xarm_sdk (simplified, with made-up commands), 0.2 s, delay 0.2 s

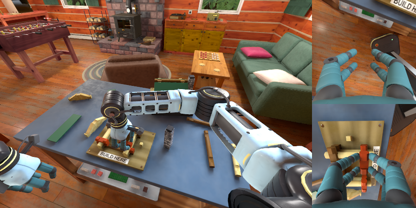R 445 -23 91, 0 0 -100, -78 63 0, 16, tips 19 -15 130, 19 17 131, -19 16 131, -19 -16 130. L 381 244 139, 0 0 -100, -37 -93 0, 31, tips 18 24 131, 19 -23 131, -19 -24 131, -19 24 131. Base. Head -23 42. Camera 131 -31 571, 68 -29 -67, -39 -92 0
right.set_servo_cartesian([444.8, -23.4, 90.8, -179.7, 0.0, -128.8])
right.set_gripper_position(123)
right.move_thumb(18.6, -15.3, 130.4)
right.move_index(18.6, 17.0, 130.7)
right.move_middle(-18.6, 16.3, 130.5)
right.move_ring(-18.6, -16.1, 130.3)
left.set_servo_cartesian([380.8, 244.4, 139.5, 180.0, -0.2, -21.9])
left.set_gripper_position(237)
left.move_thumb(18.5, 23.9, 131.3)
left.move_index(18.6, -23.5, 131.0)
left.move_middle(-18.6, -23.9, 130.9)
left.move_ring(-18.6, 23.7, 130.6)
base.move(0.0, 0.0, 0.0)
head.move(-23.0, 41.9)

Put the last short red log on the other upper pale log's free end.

right.set_servo_cartesian([444.6, -25.2, 82.6, -180.5, -0.1, -128.1])
right.set_gripper_position(10)
right.move_thumb(18.7, -5.9, 127.0)
right.move_index(18.6, 1.7, 124.9)
right.move_middle(-18.6, 1.6, 125.0)
right.move_ring(-18.6, -1.6, 124.9)
left.set_servo_cartesian([380.8, 244.5, 139.4, 180.0, -0.2, -21.9])
left.set_gripper_position(239)
left.move_thumb(18.5, 24.0, 130.9)
left.move_index(18.6, -23.8, 130.6)
left.move_middle(-18.6, -23.6, 130.8)
left.move_ring(-18.6, 24.6, 130.6)
base.move(0.1, -0.2, 0.0)
